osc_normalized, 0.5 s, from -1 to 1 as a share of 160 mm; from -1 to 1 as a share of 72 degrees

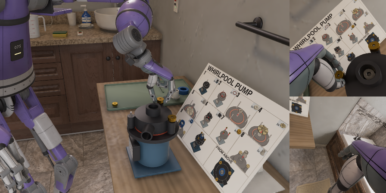R 391 -345 222, 0 0 -100, 100 0 0, 96, tips 15 -12 123, 21 106 124, 4 106 125, -13 107 122. L 534 130 203, 0 0 -100, -85 -53 0, 17, tips 16 -29 124, 24 -61 125, 6 -62 124, -10 -40 60. Base. Camera 828 -572 596, -40 80 -45, 89 45 1

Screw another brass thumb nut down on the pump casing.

[0.000, 0.000, 0.000, 0.000, 0.000, 0.000, -1.00, 0.000, 0.000, 0.000, 0.000, 0.000, 0.000, 0.000, 0.000, 0.000, 0.000, 0.000, 0.000, -0.009, -0.007, 0.001, -0.002, 0.002, -0.716, 0.94, -0.011, 0.067, 0.026, 0.004, -0.034, 0.010, 0.001, -0.029, 0.014, 0.000, -0.008, -0.011, 0.000, 0.000, 0.000]
